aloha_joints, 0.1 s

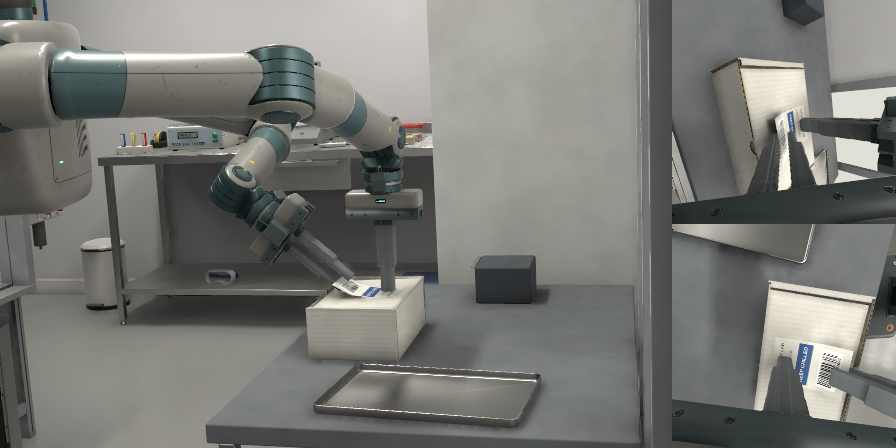R joints 89 -7 -111 66 98 -70 -7, 628 135 956, 0 1 -100, -98 21 0, 0. L joints 73 43 -115 137 2 -80 10, 547 152 964, 75 -16 -64, 63 -13 77, 13. Torso joints 831. Base. Camera 687 -1629 1366, -8 98 -17, 100 7 -6
[1.273, 0.759, -2.007, 2.383, 0.043, -1.390, 0.180, 0.10, 1.552, -0.116, -1.940, 1.151, 1.709, -1.221, -0.117, 0.00, 0.831, 0.000, 0.000, 0.000]

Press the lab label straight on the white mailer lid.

[1.280, 0.764, -2.004, 2.394, 0.052, -1.393, 0.177, 0.10, 1.539, -0.122, -1.948, 1.143, 1.694, -1.213, -0.112, 0.00, 0.831, 0.000, 0.000, 0.000]
